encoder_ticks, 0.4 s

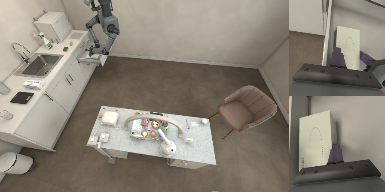R joints 43 53 -120 107 19 -66 -51, 321 -302 683, 51 -24 -83, -61 -78 -14, 0. L joints 36 2 -77 74 -30 -40 -114, 414 -199 754, 27 -50 -82, -75 -65 15, 0. Torso joints 445. Base. Camera 759 1981 2246, -34 -47 -82, -81 59 0
2543,2649,680,3261,2268,1295,1469,0,2458,2070,1175,2885,1708,1588,751,0,445,0,0,2048

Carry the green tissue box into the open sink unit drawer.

2526,2632,734,3250,2210,1284,1489,0,2460,2086,1215,2919,1661,1570,760,0,445,0,0,2048
